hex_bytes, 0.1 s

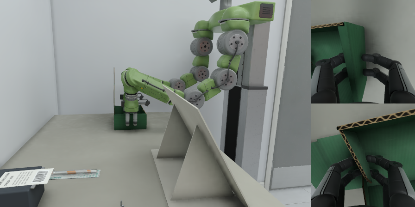R -162 356 1367, -2 100 -1, 2 -1 -100, 0, tips 18 -1 136, 18 13 138, -18 8 138, -18 -6 137. L -118 337 1120, -3 96 26, 8 26 -96, 6, tips 18 4 126, 18 -18 129, -18 -16 127, -18 7 124. Base. Camera 364, 0 20 98, 100 -1 0

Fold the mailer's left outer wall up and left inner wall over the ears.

800800800800800800FFF80080080080080080080080080080080080080D8098197F0807802FFF8007F67F2800800800800800800800800800800800800
